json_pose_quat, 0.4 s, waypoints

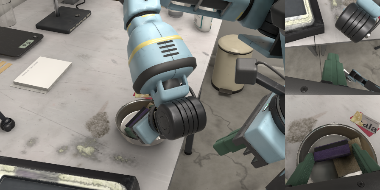R 403 -285 45, 1 -75 -66, -92 -27 29, 75. L 389 -23 207, 26 -51 -82, -89 -45 0, 0. Camera 647 211 567, -35 -70 -63, -90 44 1
{"right": {"position": [0.403, -0.285, 0.045], "rotation": [0.340, 0.761, -0.500, 0.232], "gripper": 0.075}, "left": {"position": [0.389, -0.023, 0.207], "rotation": [0.156, 0.814, -0.500, 0.253], "gripper": 0.000}}

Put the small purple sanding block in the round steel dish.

{"right": {"rotation": [0.341, 0.763, -0.499, 0.229], "gripper": 0.069}}
